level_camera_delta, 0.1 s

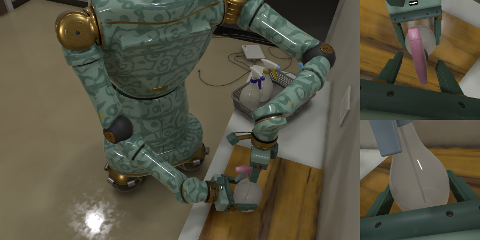R 232 905 597, 95 27 14, 14 0 -99, 87. L 229 773 595, -1 100 0, 24 0 97, 60. Camera 959, 1 69 72, 100 -1 0

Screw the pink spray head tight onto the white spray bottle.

R500501500500500500492 L500503500500499500460
